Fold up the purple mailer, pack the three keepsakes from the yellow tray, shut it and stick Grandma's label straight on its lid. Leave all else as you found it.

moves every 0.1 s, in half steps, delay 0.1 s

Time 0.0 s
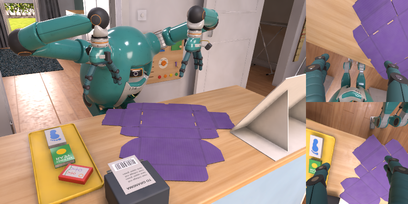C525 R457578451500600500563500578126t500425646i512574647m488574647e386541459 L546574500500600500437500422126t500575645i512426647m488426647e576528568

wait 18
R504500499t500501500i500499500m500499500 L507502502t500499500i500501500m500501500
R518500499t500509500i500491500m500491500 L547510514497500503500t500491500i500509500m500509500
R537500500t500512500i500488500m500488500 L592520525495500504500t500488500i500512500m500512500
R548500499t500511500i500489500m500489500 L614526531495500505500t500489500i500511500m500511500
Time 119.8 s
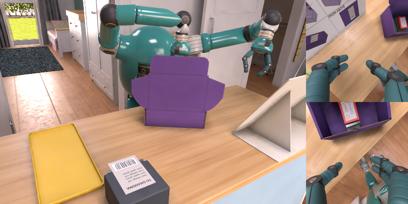C525 R533580504498600493404500527070t500456645i512543646m488543646e459520501 L617573498475593472405482527042t500530646i512471646m488471646e639545584

B480535481
B481534482
B482532483
B483530484
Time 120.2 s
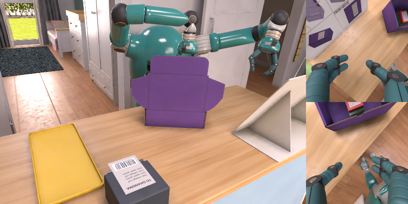C525 R542580512498600493405500532070t500456645i512543646m488543646e468520514 L626573502473593473407482533042t500530646i512471646m488471646e652545586

B485527485
B486525486
B488522488
B490518490
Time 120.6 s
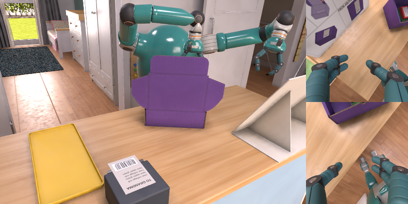C525 R549580518497600494407500537070t500456645i512543646m488543646e476520523 L632573503472593475409482537042t500530646i512471646m488471646e663545587

B491515492
B493512494
B495508496
B497504498
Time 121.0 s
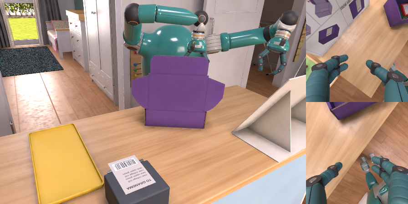C525 R553580521497600494408500539070t500456645i512543646m488543646e480520528 L636573505471592475410482539042t500530646i512471646m488471646e669545587

hold
hold
hold
hold
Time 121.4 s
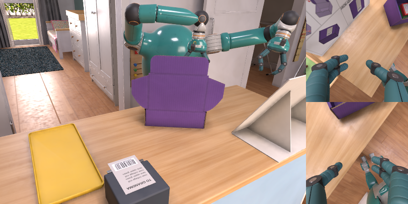C525 R553580521497600494408500539070t500456645i512543646m488543646e481520529 L636573505471593475410482539042t500530646i512471646m488471646e670545587

R459492470493484498500t500503500i500497500m500497500 L468496475496510501500t500497500i500502500m500502500
R417484440488468495500t500511500i500489500m500489500 L434492450492518502500
R399482426488462493500t500512500i500488500m500488500 L419490437492522502500t500494498i500505499m500504499
R401482427486462494500t500512500i500488500m500488500 L421490439492522502500t500499500i500501500m500501500
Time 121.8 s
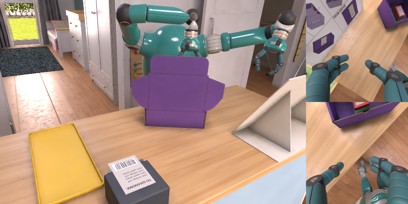C525 R542578513501599488403504524058t500462645i512537646m488537646e471521529 L627572498468591475414483547038t500528646i512472646m488472646e669543581

R403480427484462494500t500501500i500499500m500499500e390520515 L424492442490522503500t500495499i500503499m500504499
R404482429486462494500t500505499i500496499m500496499e396522522 L424492442490522503500t500501501i500501501m500501501
R404482429486460494500t500503500i500497500m500497500e405526526 L422490441490522503500t500497500i500502500m500502500
R401482427486460494500t500504500i500496500m500495500e411528531 L423490440492522502500t500502501i500500501m500500501
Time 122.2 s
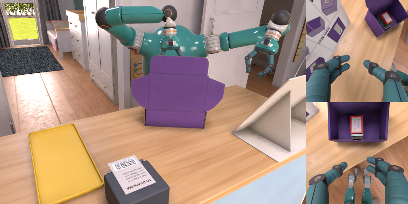C525 R521574498511597479401510495044t500469645i512530646m488530646e447526532 L610570485462589475423485562033t500525645i512475646m488475646e664539566

R401482427486462495500t500503501i500496501m500496501 L423492440491522505500
R401482427484462496500t500504500i500498500m500498500 L423492440491522505500
R404484429484462494500t500510497i500492498m500493498 L423492440490522503500t500501500e451486435
R403482427486462494500t500503499i500498499m500497499 L423490440490522503500
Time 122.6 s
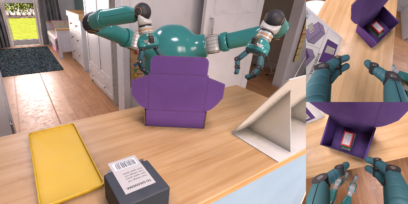C525 R499570482522594473407512465035t500474645i512526646m488526647e430532539 L593568472456587477435487575034t500526646i512475647m488475647e656537550

R403484425486460494500t500498501i500500501m500500501 L428492435490524503500
R412486420483456492500m500502501 L437498428488526503500
R439494415479448491500t500497501 L451504426488526503500
R469502409477442492500 L467508426488526503500
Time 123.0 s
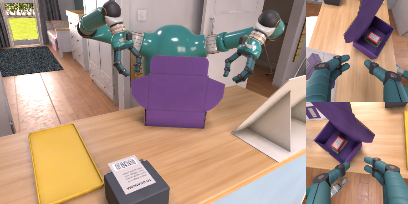C525 R480567466536589472423512437033t500474646i512525647m488525646e422539542 L577567458450584480451492587035t500526646i512475647m488475647e642536535

R489510414477444492500 L479510431488526503500
R502512425481450493500 L486510440490522503500
R508510438484458494500 L486506450492518502500
R507508465489476497500 L492504471494510502500
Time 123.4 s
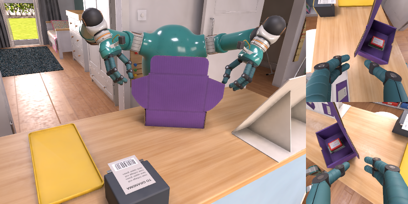C525 R478568448552582478455504411034t500474645i512525647m488525646e432545532 L572568444445582484468497595035t500526646i512475647m488475647e627540524

hold
hold
hold
hold
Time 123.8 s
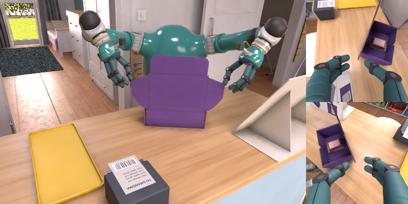C525 R478569446554581478461501408034t500474645i512525647m488525646e438546528 L572569442444581484471499596035t500526646i512475647m488475647e623541521

hold
R498500499
R496500499
hold
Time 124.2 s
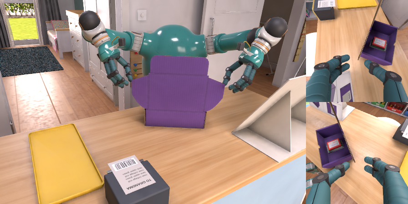C525 R478569445554581478461501408034t500474645i512525647m488525646e438546528 L572569442444581484471499596035t500526646i512475647m488475647e623541521

R500500500
hold
Rt500501500i500498499 Lt500499500i500502500m500501500
R509510504t500505500i500494499m500495500 L492508502t500495500i500506500m500506500
R523524508498500501500i500494500 L480524503
R531534506t500505500 L474534503498502501500t500495500i500506500m500506500
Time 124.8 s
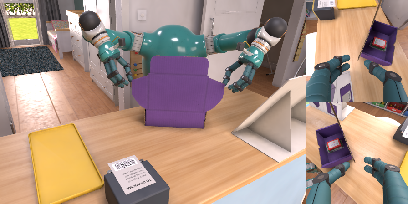C525 R479570446554581478461501408032t500475645i512523646m488524646e437546528 L571569442444581484471499596032t500525646i512477647m488476647e623541521

R530536502t500505500i500496500m500495500 L471536502t500495500i500506500m500506500
R525530501t500505500i500495500m500496500 L478532502500500500500t500495500i500506500m500506500
R517522502499500498500t500505500i500495500m500495500 L482524501t500495500i500506500m500506500e501504502
R510514499t500505500i500495500m500495500 L490514501t500495500i500506500m500506500e501498502
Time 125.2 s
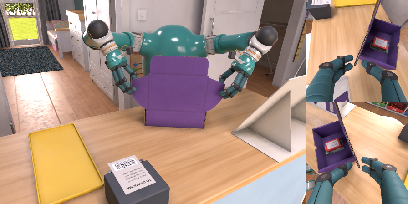C525 R485577446554581477461500408019t500482645i512518647m488518646e435550529 L566577442444581484471499596018t500518646i512484647m488484647e624544521

R506508498t500505500i500495500m500495500 L494506500t500495500i500506500m500506500
Rt500505500i500495500m500495500 L498504501t500495500i500506500m500506500
Rt500505500i500495500m500495500 L498504501t500495500i500506500m500506500
R501502502t500505500i500495500m500495500 Lt500495500i500505499m500501499
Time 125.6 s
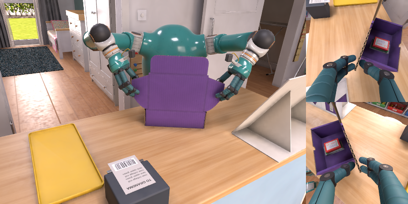C525 R486579446554581477460500408008t500488645i512512647m488513647e435551529 L564579442444581484471499596006t500513646i512491647m488490647e624544521

Rt500505500i500495500m500499500 Lt500495498i500504498m500506497
Rt500501499i500499499m500498499 Lt500486492i500510494m500514493
Rt500509495i500493496m500491496 Lt500479487i500516491m500521489
Rt500518490i500487493m500483492 Lt500478487i500516491m500521489
